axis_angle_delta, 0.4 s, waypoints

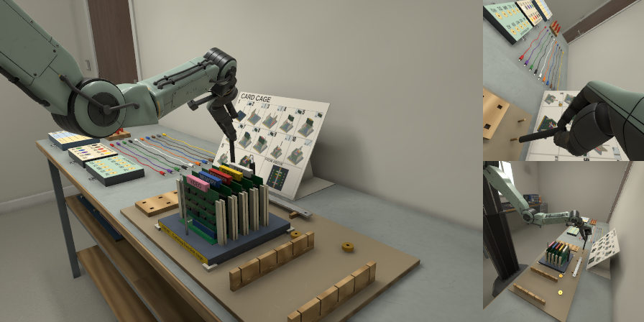R 739 337 184, 40 2 -92, 16 98 9, 0, tips 19 43 149, 23 69 150, 8 53 81, -13 49 73. Base. Camera 236 -585 447, 48 82 -32, 86 -51 -4

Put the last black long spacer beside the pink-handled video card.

position: -4.6 -4.3 6.3; rotation: -0.34 0.93 -0.17 0.2; gripper: 0.0; thumb: 0.2 1.6 -0.5; index: 0.2 -1.5 -0.5; middle: 0.0 0.1 -0.4; ring: 0.0 0.2 -0.4
base: 0.0 0.0 0.0
